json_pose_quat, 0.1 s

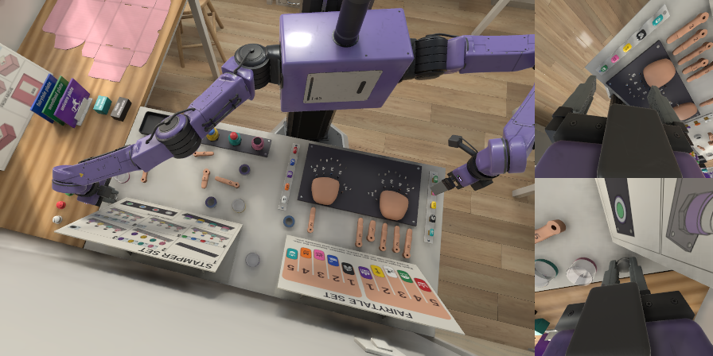R 365 -758 26, 0 0 -100, 96 -28 0, 22. L 400 308 165, 0 0 -100, 41 -91 0, 94. Base. Camera 612 -207 984, -29 -1 -96, 4 100 -3
{"right": {"position": [0.365, -0.758, 0.026], "rotation": [0.001, -0.799, -0.601, 0.000], "gripper": 0.022}, "left": {"position": [0.400, 0.308, 0.165], "rotation": [0.000, -0.978, -0.208, -0.001], "gripper": 0.094}, "base": [0.000, 0.000, 0.000]}

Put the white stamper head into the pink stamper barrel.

{"right": {"position": [0.349, -0.732, 0.061], "rotation": [0.001, -0.817, -0.576, 0.000], "gripper": 0.000}}
